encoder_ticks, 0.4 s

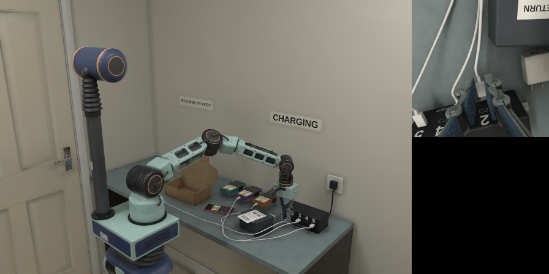R joints -4 77 -59 63 68 66 -52, 651 -238 58, 10 1 -99, 0 100 1, 15. Torso joints 453. Base. Camera -755 -1059 938, 69 66 -29, 69 -73 -1
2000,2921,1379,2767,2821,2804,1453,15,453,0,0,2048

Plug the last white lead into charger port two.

2034,2944,1380,2685,2810,2824,1494,0,453,0,0,2048
